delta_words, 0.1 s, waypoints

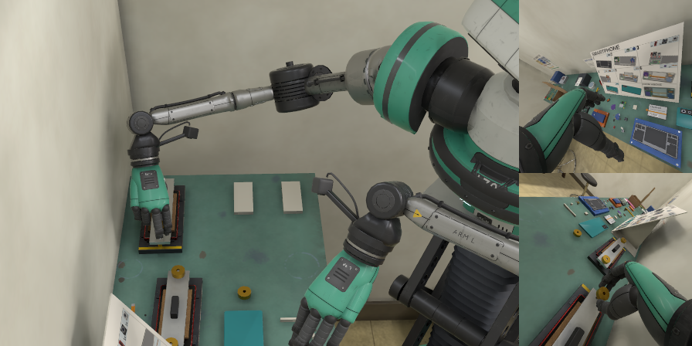R -201 1110 1067, -1 100 0, 23 0 -97, 20, tips 14 29 124, 24 63 125, 7 64 125, -10 43 56, -22 42 51. L 96 870 632, 0 100 0, 68 0 73, 96, tips 15 12 123, 21 -106 124, 4 -106 125, -13 -107 122, -28 -104 102. Base. Camera 1183, 0 67 74, 100 -1 0

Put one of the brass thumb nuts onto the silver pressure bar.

R left 3 down 3 away 2 close 15t502512497i498491497m500496498r500500500l501500501 L right 0 B500500500
